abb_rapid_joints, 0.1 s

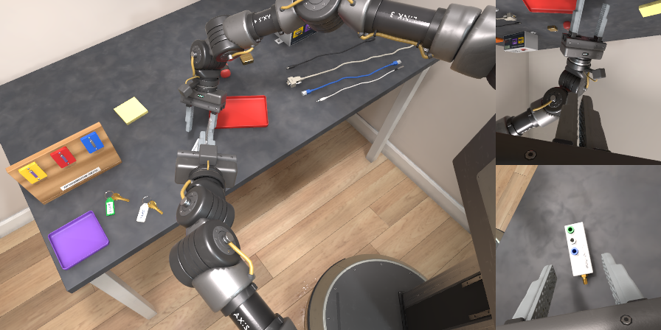R joints 86 33 -131 47 -27 47 -125, 678 -365 78, 14 49 -86, 96 -26 0, 55. L joints 63 -1 -53 66 -46 -1 36, 619 -202 272, 15 -94 -31, 98 9 20, 4. Torso joints 783. Camera 502 226 888, 4 -52 -86, -100 -7 0
T_ROB_R: MoveAbsJ [86.5,33.1,-130.7,46.5,-27.0,46.9,-125.4], vmax, fine, tool0;
T_ROB_R: g_MoveTo 54.7;
T_ROB_L: MoveAbsJ [62.7,-1.1,-53.4,65.5,-46.2,-0.5,35.7], vmax, fine, tool0;
T_ROB_L: g_MoveTo 4.5;
Set_torso [783.3];

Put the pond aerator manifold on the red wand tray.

T_ROB_R: MoveAbsJ [86.2,33.0,-130.6,46.2,-26.8,46.9,-125.4], vmax, fine, tool0;
T_ROB_L: MoveAbsJ [62.7,-1.1,-53.4,65.6,-46.2,-0.6,35.8], vmax, fine, tool0;
T_ROB_L: g_MoveTo 0.3;
